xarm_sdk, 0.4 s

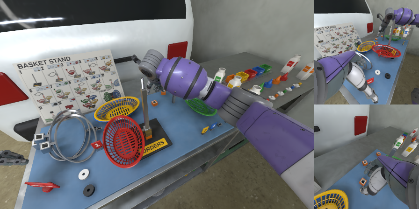R 657 -84 911, 20 32 -93, 59 -80 -15, 41, tips 15 19 124, 24 75 125, 6 75 125, -10 40 66. L 315 331 948, -17 -47 -87, -94 35 0, 96, tips 15 12 123, 21 -106 124, 4 -106 125, -13 -107 122. Base. Head -11 44. Camera 180 -16 1273, 71 -14 -69, -19 -98 0
right.set_servo_cartesian([657.3, -83.9, 910.5, -170.6, -20.2, 33.1])
right.set_gripper_position(360)
right.move_thumb(14.8, 19.1, 124.4)
right.move_index(23.9, 74.7, 125.1)
right.move_middle(6.4, 74.7, 125.3)
right.move_ring(-9.9, 40.4, 66.0)
left.set_servo_cartesian([314.5, 330.5, 948.5, -179.9, -29.8, -110.3])
left.set_gripper_position(850)
left.move_thumb(15.1, 12.0, 123.1)
left.move_index(21.1, -105.7, 124.2)
left.move_middle(4.0, -106.2, 125.3)
left.move_ring(-12.5, -106.9, 121.5)
base.move(0.0, 0.0, 0.0)
head.move(-11.2, 43.6)

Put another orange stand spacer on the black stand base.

right.set_servo_cartesian([659.5, -105.7, 866.2, -179.2, -20.2, 24.4])
right.set_gripper_position(357)
right.move_thumb(14.9, 20.0, 124.3)
right.move_index(23.8, 74.3, 125.1)
right.move_ring(-9.8, 39.9, 65.5)
left.set_servo_cartesian([314.6, 330.6, 948.4, -179.9, -29.8, -110.3])
base.move(-0.1, 0.1, 0.0)
